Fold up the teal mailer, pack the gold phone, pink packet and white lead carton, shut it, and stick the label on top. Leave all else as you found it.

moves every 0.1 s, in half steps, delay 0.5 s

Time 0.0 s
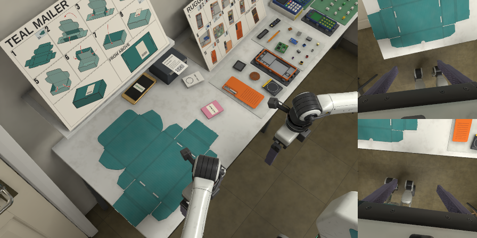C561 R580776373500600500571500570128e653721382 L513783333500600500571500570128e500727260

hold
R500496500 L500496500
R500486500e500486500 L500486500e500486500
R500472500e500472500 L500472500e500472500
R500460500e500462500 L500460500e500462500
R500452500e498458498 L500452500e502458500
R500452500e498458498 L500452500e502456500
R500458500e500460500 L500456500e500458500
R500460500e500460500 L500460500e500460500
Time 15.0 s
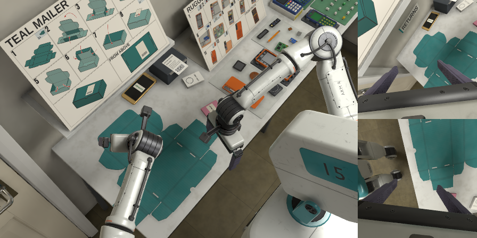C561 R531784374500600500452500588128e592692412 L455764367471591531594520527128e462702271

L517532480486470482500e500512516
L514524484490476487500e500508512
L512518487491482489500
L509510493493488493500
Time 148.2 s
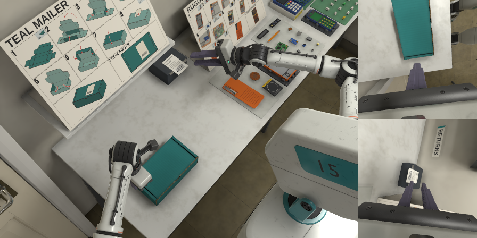C561 R511787470416543533463410522026e638746423 L461790347500600500573500432000e454733272

R496522503491482509500
R494532497483478506500
R494532499481478506500e444496511
R484526500486484502500e451512508
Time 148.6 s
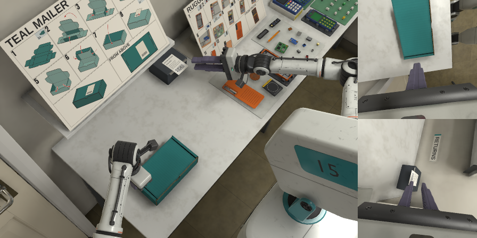C561 R511791470410532529472405516026e637741424 L461790347500600500573500432000e454733272

R470518500e465522503
R459510503e469526502
R459508505
R465504503
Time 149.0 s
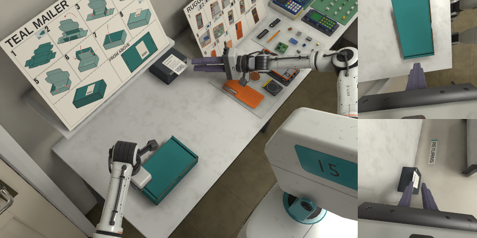C561 R510796471405527512475405520026e625734427 L461790347500600500573500432000e454733272

R475502503500500500474
R486502502
hold
R500500500
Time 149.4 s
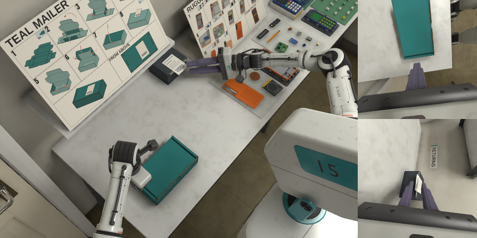C561 R504799471404528508474406522026e617739428 L461790347500600500573501432000e454733272

hold
R502498500
R502490498
R507478495
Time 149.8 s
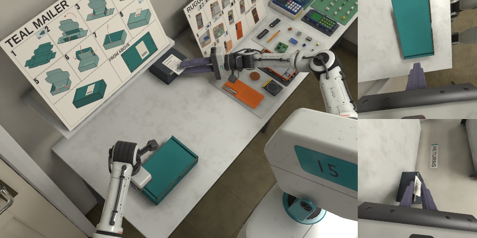C561 R499799471404528508475406522000e614739428 L461790347500600500573500432000e454733272

R513468490
R523462481
R530458472
R525468477
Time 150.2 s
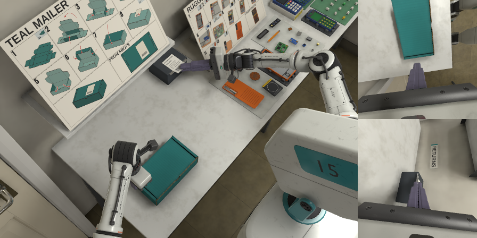C561 R499799471404528508474406522000e614739428 L461790347500600500573500432000e454733272

R512486489
hold
hold
R490470466500500502500
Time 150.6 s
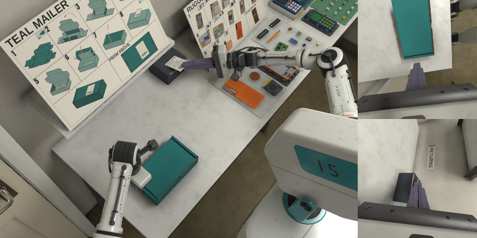C561 R503792468404528508474406522000e623734428 L461790347500600500573500432000e454733272

R481440433502500502500
R475428418504500503500
R473436416504500503500
R473450416502500502500
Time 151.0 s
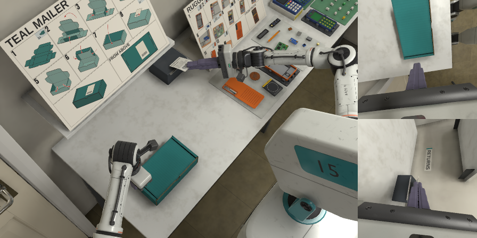C561 R505789466404528508474406522000e626733427 L461790347500600500573500432000e454733272

R475458416502500502500
R477468414504500503500
R477474412
R478482408501500504500
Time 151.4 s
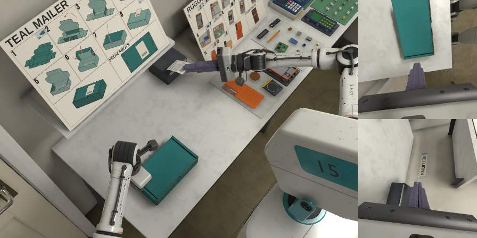C561 R501777452404526509476405521000e633732426 L461790346500600500573500432000e454733272

R481492401501500504500
R485504399501500504500
R487514399503500504500
R491528400503500504500
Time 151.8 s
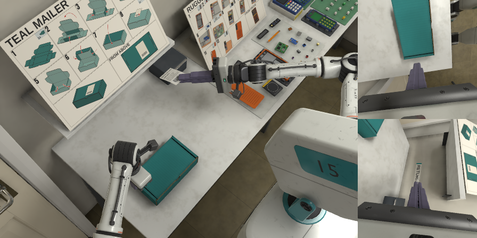C561 R496769433404525510477405519000e635744424 L461790347500600500573500432000e454733272

R493538400501500504500
R497546405
R500554407502500502500
R502560407 L512502518
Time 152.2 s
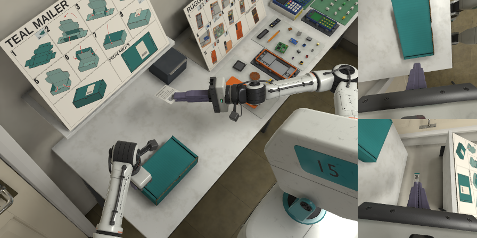C561 R492769412403523511479404518000e630757422 L461790347500600500573500432000e454733272

R504566410502500502500 L532506549
R507570416 L545510573500498500500
R508570422502498502500e501540464 L550510579e521496582
R508560443e512548443 L550512577
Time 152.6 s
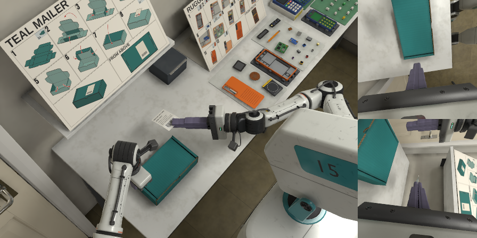C561 R491777391403520511482403517000e623774416 L461790347500600500573500432000e454733272

R504544472e519542450 L548514575
R501532494500500500500e513518476 L548530567500500498500
R500518502e505502495 L543548558
R500512500 L531556540
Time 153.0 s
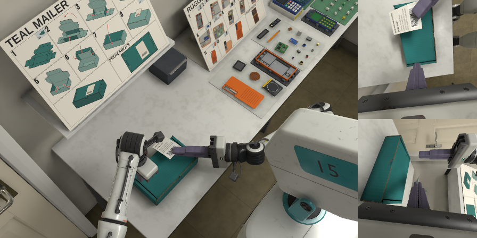C561 R492792372403519512483403516000e621788404 L468792358500600500574500432000e458734286

L516548518
R500500500500500500510 L501534504
R500500500 L500522498
R500500500 L498520498
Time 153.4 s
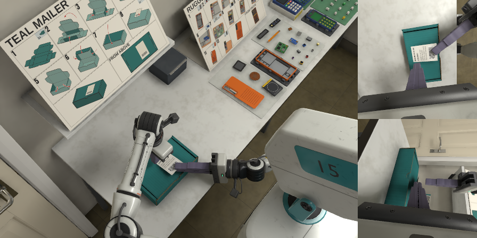C561 R493801366402518511484402515000e624794397 L479797373501600499574499433000e464736302

hold
hold
hold
hold
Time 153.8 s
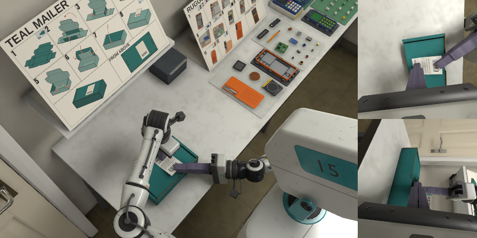C561 R493802366402518511484402515001e624794397 L482805377500600500574500433000e466739304

R523502497
R545498496
R554492501
R543488508 L498516500
R523492507 L498498498
